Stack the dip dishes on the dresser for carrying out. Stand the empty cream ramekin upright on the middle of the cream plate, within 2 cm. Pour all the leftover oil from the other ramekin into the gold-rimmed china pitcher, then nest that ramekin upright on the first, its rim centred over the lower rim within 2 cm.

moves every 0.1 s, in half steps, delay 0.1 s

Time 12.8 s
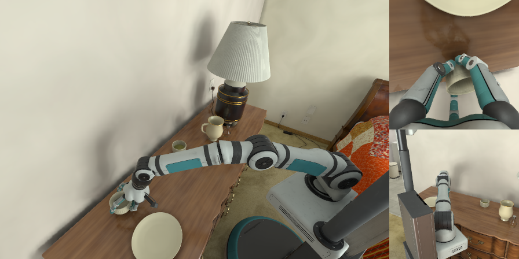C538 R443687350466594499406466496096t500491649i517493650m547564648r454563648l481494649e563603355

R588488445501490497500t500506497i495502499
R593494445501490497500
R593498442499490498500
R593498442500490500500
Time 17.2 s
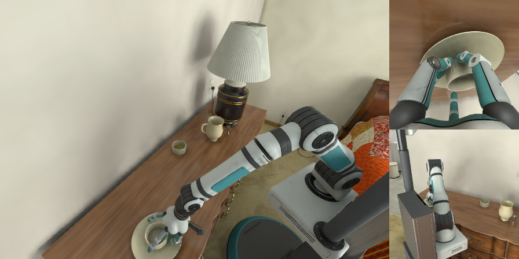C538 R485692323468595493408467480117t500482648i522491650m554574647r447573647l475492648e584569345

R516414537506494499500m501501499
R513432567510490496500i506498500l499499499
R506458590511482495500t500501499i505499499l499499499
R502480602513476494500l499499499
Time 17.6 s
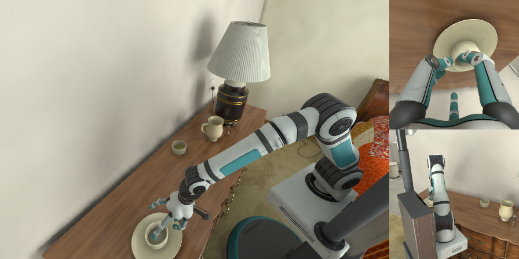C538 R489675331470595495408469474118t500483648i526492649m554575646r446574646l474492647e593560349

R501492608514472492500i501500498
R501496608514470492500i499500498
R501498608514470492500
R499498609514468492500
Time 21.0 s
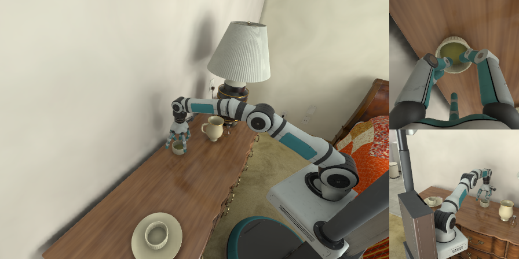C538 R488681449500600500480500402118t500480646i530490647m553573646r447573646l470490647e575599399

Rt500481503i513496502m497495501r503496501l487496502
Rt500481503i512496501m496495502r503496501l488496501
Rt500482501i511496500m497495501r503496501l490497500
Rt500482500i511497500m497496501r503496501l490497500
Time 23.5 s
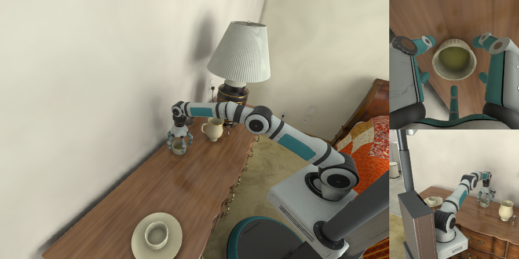C538 R487689449500600500480500402111t500436647i559481646m537551647r463551647l441481647e574603400

R502524499t500503500i495502500m497496500r503496500l505501500
R503516498t500503500i495501500m497496500r503496500l505501500
R503506498t500504500i495501500m497496500r503496500l505501500
Rt500505500i495501500m497496500r503496500l505502500
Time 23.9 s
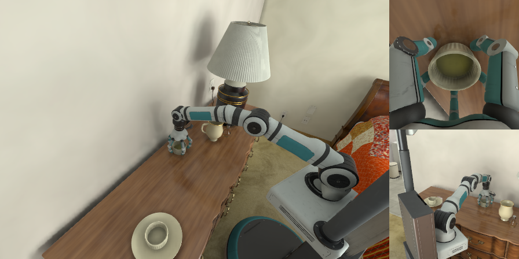C538 R487695449500600500480500402101t500439647i554483646m534547647r466546647l446482646e574606400

Rt500505500i495502500m497496500r503496500l505502500
Rt500505500i495502500m497496500r503496500l505502500
Rt500505500i495502500m497496500r503496500l505502500
Rt500505500i495502500m497496500r503496500l505502500
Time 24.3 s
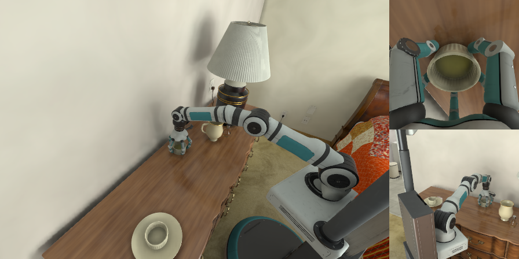C538 R487696449500600500480500402090t500445647i549484646m531542647r470542647l452484647e574606400

Rt500505500i501500500m497496500r503496500l500499500
Rt500505500m500499500r500500499l499500500
R503494501t500501500i499500500m499499500r501499500l501500500
R503478501t500510498i484505497m491487496r509487496l517506496
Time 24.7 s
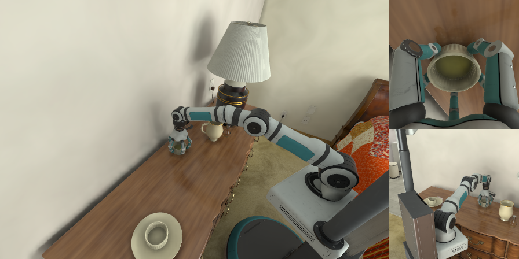C538 R487696449500600500480500402083t500449647i549484647m529540647r471540647l452484647e574606400

R504460500t500521494i470510490m481475489r519474490l530510490
R508436497t500529490i461513484m475467483r524467483l539513484
R511420495
R515404498m477468484
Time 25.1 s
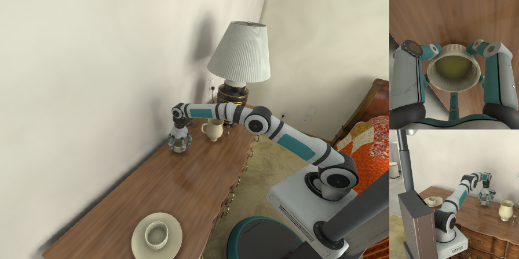C538 R488688449500600500480500402080t500452646i546485646m528538646r472538646l454485646e575602400

R524398497
R533398501500502500500
R545404505499506498500
R560418517499508498500
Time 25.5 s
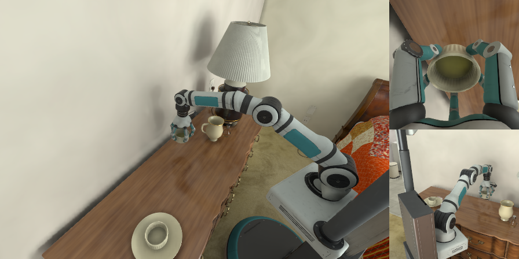C538 R492668449500600501479500402079t500452646i545485646m528538646r472538646l454485646e580588398

R573430527500510500500
R584442533503512505500
R589452537506512510500
R586464541513514518500
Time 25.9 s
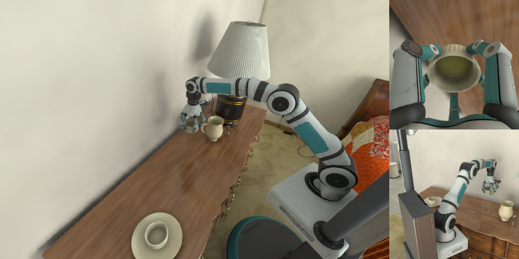C538 R507653454498600501472501404079t500452646i545485646m528538646r472538646l454485646e591573397

R583472547516516523500
R578478553519516523500
R571486562521516522500i464514485m476469484
R563494567521516522500
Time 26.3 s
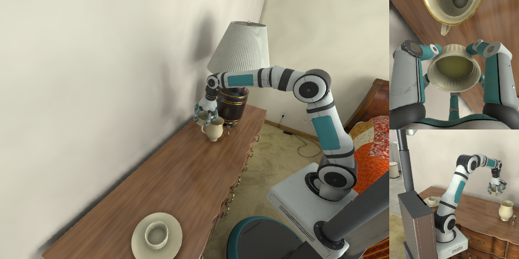C538 R524647465484598513461506408079t500452646i545485646m528538646r472538646l454485646e609557392

R558500570521516522500
R549504568521514518500
R541504562516512514500
R530504548509510506500
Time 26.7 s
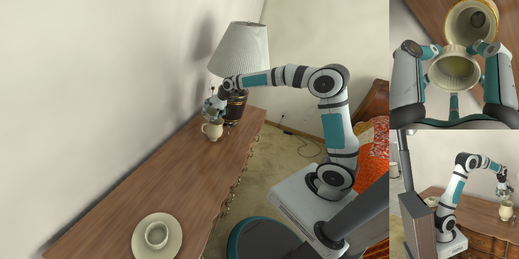C538 R535647481471591531449513415079t500452646i545486646m528539646r472538646l454485646e618553391

R523502533504506502500
R512500516
hold
hold
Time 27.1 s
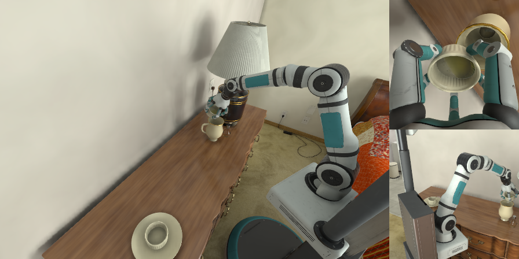C538 R540649489470588535445514418079t500452646i545486646m528539646r472538646l454485646e619553394

hold
hold
Rl537513484
hold
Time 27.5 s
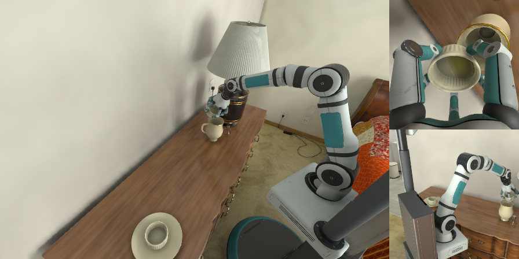C538 R540648488470588536445514418079t500452646i545486646m528539646r472538646l454485646e619553394

hold
hold
hold
R503494501509502506500
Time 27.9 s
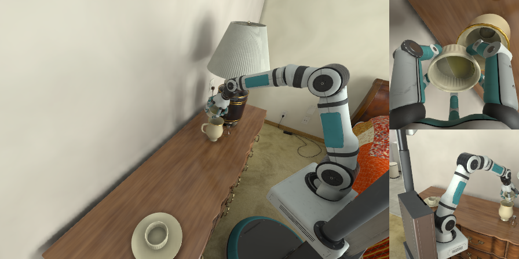C538 R540648488470588536445514418079t500452646i545486646m528539646r472538646l454486646e619553394

R503494501516502514500
R501494502521500518500
R497496507523500519500
R497496507521500518500
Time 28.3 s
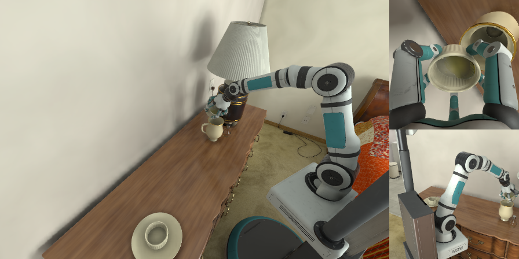C538 R539648489463582544443518420079t500452646i545486646m528539646r472538646l454486646e621551391

R498496504517500516500
R499494503516500514500
R499496503514500510500
R502498503512500509500i464515485m476469484r524468484l537514484
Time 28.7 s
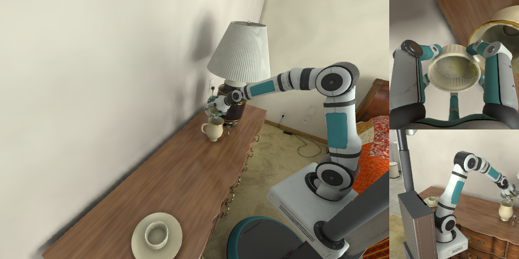C538 R538647491454570555441522423079t500452646i545486646m528539646r472538646l454486646e622550389

R501498502511500510500
R502498499511500510500
R503498498511500510500
R503498498511498510500
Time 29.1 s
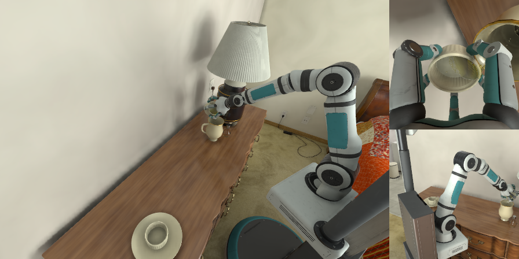C538 R537647492450562561439524425079t500452646i545486646m528539646r472539646l454486646e622550389

R503498498510498508500
R505498497510500508500
R505498497511502510500
R505496497511500510500
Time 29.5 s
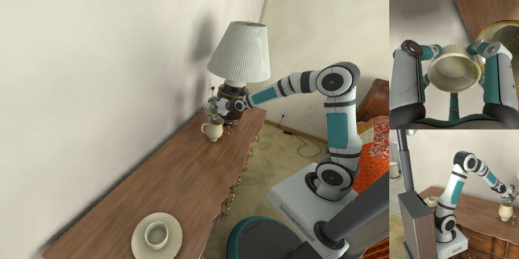C538 R537647491446554565438526426079t500452646i545486646m528539646r472539646l454486646e622550389

R507498496511500510500
R507498496514500510500
R506498494514500510500
R506496494515500512500
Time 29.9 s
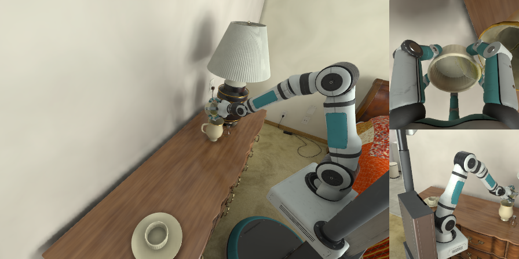C538 R538647491442544569436528429079t500452646i545486646m528539646r472539646l454486646e622550390

R507494493515500512500
R508494495516500514500
R508494495517500516500
R507492493519500516500
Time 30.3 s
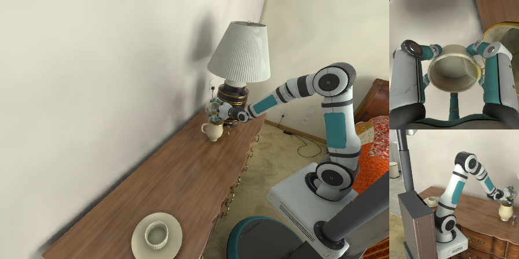C538 R539646490439530573433529432079t500452646i545486646m528539646r472539646l454486646e621551391

R509490492519500516500
R509490492521500518500
R509490492523500521500
R509490492524500520500
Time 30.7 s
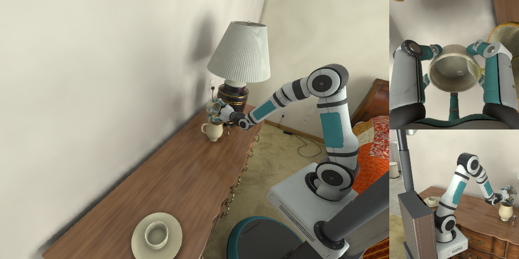C538 R540644489436512576429531436079t500452646i545486646m528539646r472539646l454486646e618554395

R510490489524500520500
R509492492521500518500
R507494493516500514500
R507494496510500508500t500526492i465515485r524468484l537515484
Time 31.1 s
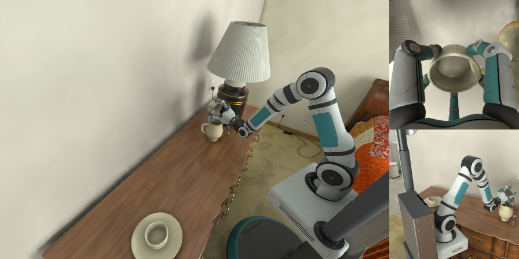C538 R541642487436490576425530441079t500452646i545486646m528539646r472539646l454486646e613559400

R503496498
hold
hold
hold
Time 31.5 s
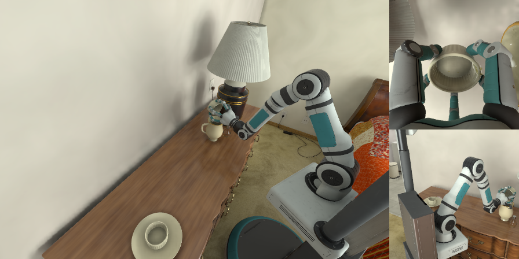C538 R542642486437485576424530443079t500453646i546486646m528539646r472539646l454486646e612561402

hold
hold
R503496501
hold
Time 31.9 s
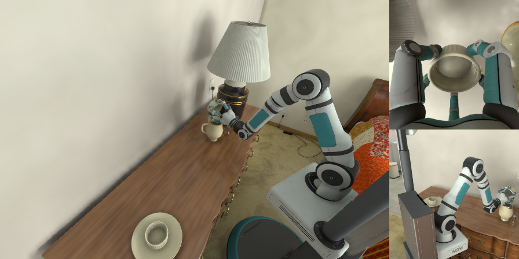C538 R542642486437485576424530443079t500453646i546486646m528539646r472539646l454486646e612561402

hold
hold
hold
hold
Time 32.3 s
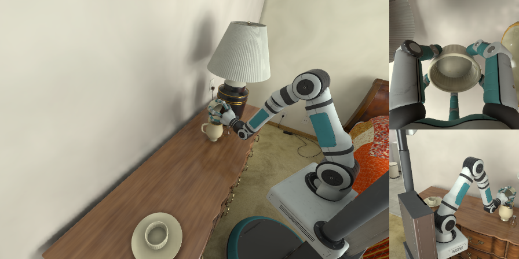C538 R542642487437485576424530443079t500453646i546486646m528539646r472539646l454486646e612561402

hold
hold
hold
hold
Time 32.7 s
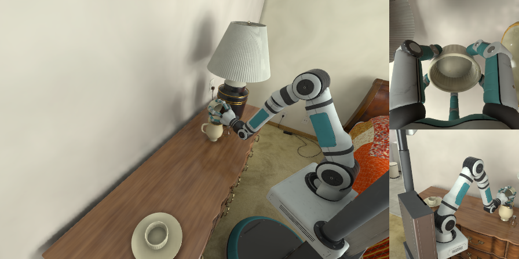C538 R542642487437485576424530443079t500453646i546486646m528539646r472539646l454486646e612561402

hold
hold
hold
Rt500525492m475470485
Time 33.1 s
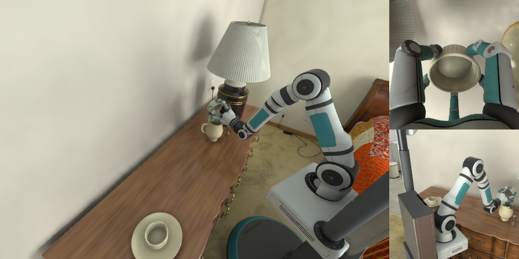C538 R542642487437485576424530443079t500453646i546486646m528539646r472539646l454486646e612561402

hold
hold
hold
hold
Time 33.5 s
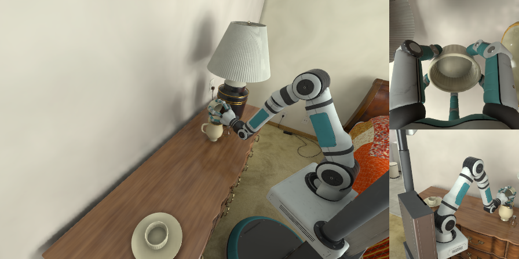C538 R542642487437485576424530443080t500453646i546486646m528539646r472539646l454486646e612561402

hold
hold
hold
hold
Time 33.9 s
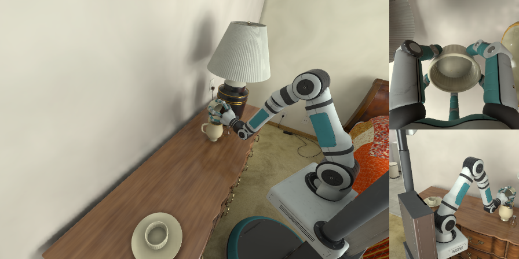C538 R542642487437485576424530443080t500453646i546486646m528539646r472539646l454486646e612561402

hold
hold
hold
hold
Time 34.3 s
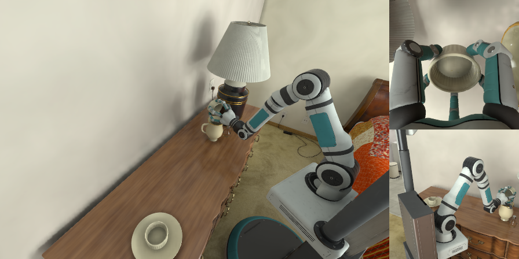C538 R542642487437485576424530443080t500453646i546486646m528539646r472539646l454486646e612561402

R504496500494500494500
R504494500486500490500
R503492498479500482500
R502492499475500478500
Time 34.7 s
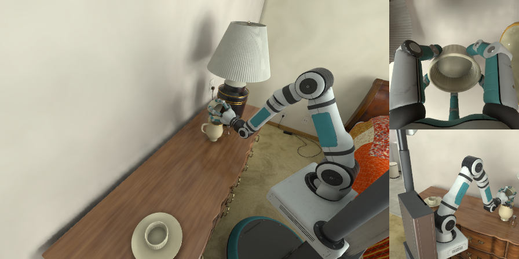C538 R542641487436491576425531441080t500453646i546486646m528539646r472539646l454486646e614559400

R502490499472500477500
R503492501471500476500
R503490501471500476500
R503490501471500476500
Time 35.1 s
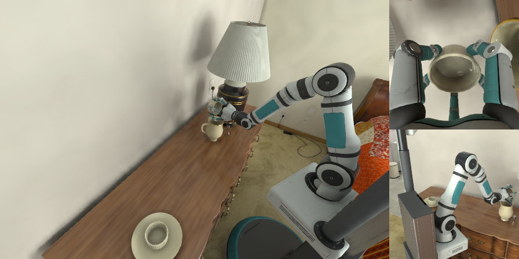C538 R542641487437517576430530435080t500453646i546486646m528539646r472539646l454486646e622551390

R502492499470500474500
R500490500471500476500
R497480492473498479500
R495470484477496481500
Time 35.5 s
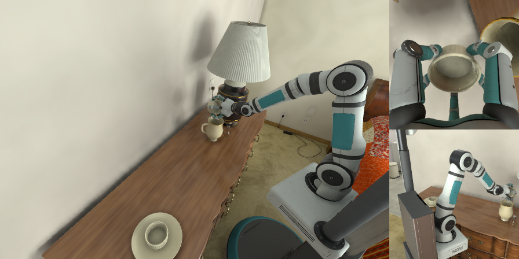C538 R541641487443544569436528429080t500453646i546486646m528539646r472539646l454486646e627547384

R497470480482498483500
R497482480488498489500
R492492476491496494500t500524492i466515485m475469484r524468484l537515483
R491496475492496495500
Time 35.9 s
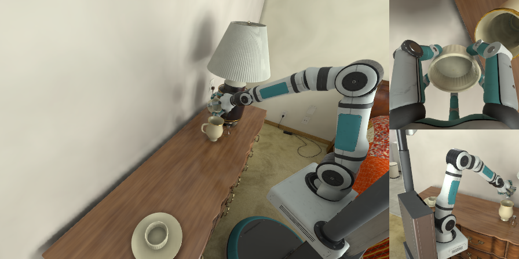C538 R540636483448560561440525424080t500453646i546486646m528539646r472539646l454486646e630545379

R492494476495494496500
R493494478495494496500
R493494478495496496500
R492492476495496496500
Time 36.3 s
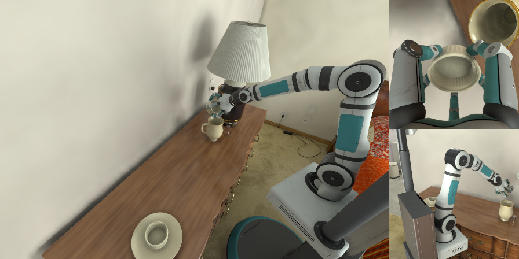C538 R538636478448565556444524421080t500453646i546486646m528539646r472539646l454486646e630544378

R494494475495496496500
R487494456491492494500
R471496424488486489500
R460500402486482485500
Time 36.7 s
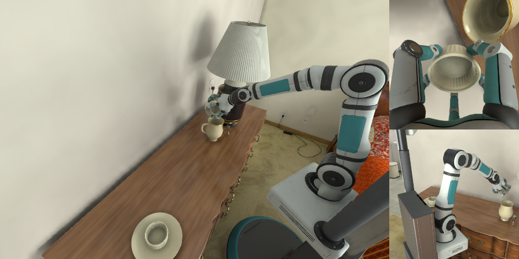C538 R535635471449569551448522417080t500453646i546486646m528539646r472539646l454486646e631544375

R460504398486480485500
R461508399487480487500
R461512399489478486500
R461514399491478485500
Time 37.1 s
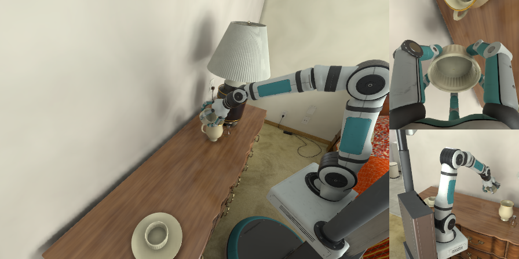C538 R526637450451579537462519409080t500453646i546486646m528539646r472539646l454486646e631543371

R461516399491478485500
R461520399489480486500
R461520399491480485500
R459520400492478484500
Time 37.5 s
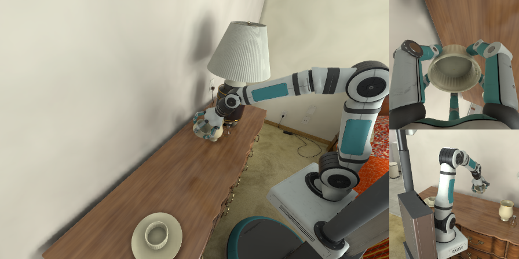C538 R518642427456587523479516403080t500453646i546486646m528539646r472539646l454486646e627544369

R459522400493478485500
R459522400493478485500
R461520399492478484500
R462520401494478483500r525469484l536516484
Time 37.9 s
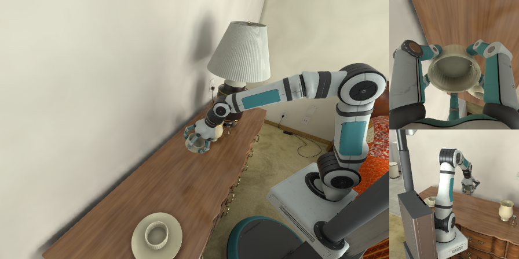C538 R508647405465593513497512401080t500453646i546486646m527539646r472539646l454486646e619546368

R462520401495480484500
R459522400495480484500
R459522400497480483500
R461522399497480483500
